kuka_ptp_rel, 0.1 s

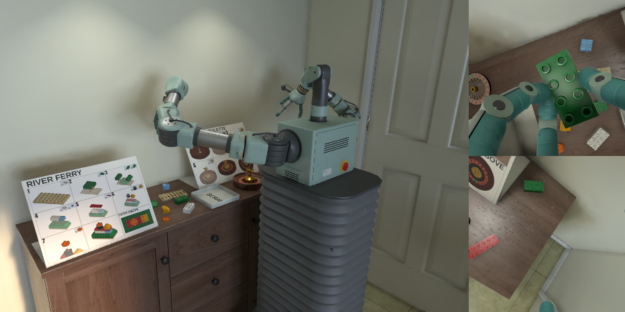R joints 82 63 -41 107 -144 125 -106, 528 -378 343, 57 11 -82, 18 -98 0, 142, tips 0 -82 147, 71 41 147, -71 41 147. L joints 101 48 -72 89 -148 119 -84, 620 347 331, 49 12 -87, 20 -98 -2, 17, tips 0 40 146, 5 -1 147, -5 -1 147. Torso joints 332. Base. Camera -786 1073 728, 73 -60 -32, -63 -77 1

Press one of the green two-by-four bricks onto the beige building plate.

L: GRIP(38.2)
SET_base({forward 2.5, left -16.1, turn_left 0.32})
